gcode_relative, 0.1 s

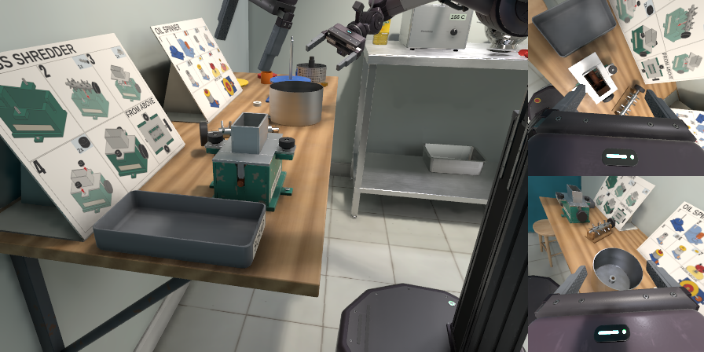R 398 -308 182, 54 74 -41, 84 -42 35, 110. L 468 232 267, 38 1 -93, 81 -49 32, 110. Base. Camera 247 871 351, 25 -87 -43, -96 -28 1

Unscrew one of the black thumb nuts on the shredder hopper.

T2 G91 G1 X-7.0 Y0.0 Z-7.3 A0.0 B2.1 C-1.0 S70.0
